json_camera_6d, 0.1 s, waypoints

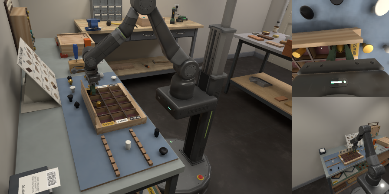R -300 -25 1195, -6 85 52, -42 -49 76, 27. Base. Camera 660, 6 -85 -52
{"arm": {"position": [-0.300, -0.025, 1.195], "rotation": [-0.905, 0.173, -0.389, -0.421, -0.493, 0.761], "gripper": 0.027}, "base": [0.000, 0.000, 0.000]}

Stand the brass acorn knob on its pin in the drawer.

{"arm": {"position": [-0.300, -0.025, 1.195], "rotation": [-0.905, 0.170, -0.390, -0.421, -0.495, 0.760], "gripper": 0.037}, "base": [0.000, 0.000, 0.000]}
